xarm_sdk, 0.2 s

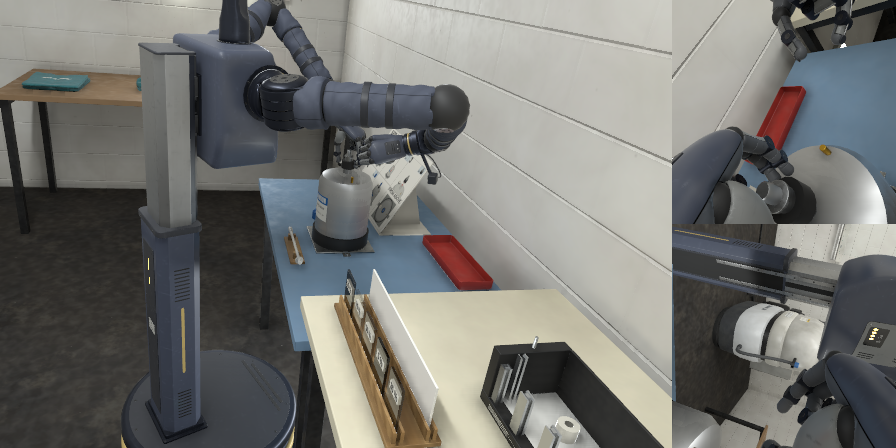R 400 -106 1043, 3 86 -50, -100 4 0, 15, tips 15 25 124, 16 68 125, 6 43 75, -10 40 66, -21 39 59. L 456 39 993, 0 0 -100, -46 89 0, 50, tips 14 -14 124, 24 -79 126, 6 -79 125, -10 -40 66, -21 -39 59. Base. Camera -510 -1206 1502, 55 72 -42, 82 -56 10
right.set_servo_cartesian([399.7, -105.5, 1042.9, 179.6, 59.9, -92.7])
right.set_gripper_position(134)
right.move_thumb(15.1, 25.5, 124.0)
right.move_index(15.6, 67.9, 125.4)
right.move_middle(6.0, 43.3, 74.6)
right.move_ring(-9.6, 40.1, 66.0)
right.move_little(-21.1, 38.9, 59.2)
left.set_servo_cartesian([456.3, 39.3, 992.5, -179.9, 0.1, -152.4])
left.set_gripper_position(440)
left.move_thumb(14.5, -14.1, 124.3)
left.move_index(24.0, -78.8, 125.5)
left.move_middle(6.1, -78.9, 125.4)
left.move_ring(-9.8, -39.9, 65.7)
left.move_little(-21.5, -39.0, 59.3)
base.move(0.0, 0.0, 0.0)

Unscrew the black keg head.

right.set_servo_cartesian([399.7, -106.1, 1043.0, 179.6, 60.0, -92.7])
right.set_gripper_position(138)
right.move_thumb(14.7, 24.8, 124.4)
right.move_index(15.5, 68.0, 125.4)
right.move_middle(5.9, 43.3, 74.7)
right.move_ring(-9.7, 40.2, 66.0)
right.move_little(-20.8, 38.9, 59.5)
left.set_servo_cartesian([456.7, 37.8, 992.4, -179.9, 0.1, -157.4])
left.set_gripper_position(443)
left.move_thumb(14.6, -14.3, 124.3)
left.move_index(24.0, -78.9, 125.5)
left.move_middle(6.1, -78.9, 125.3)
left.move_ring(-9.9, -39.8, 65.6)
left.move_little(-21.4, -38.8, 59.5)
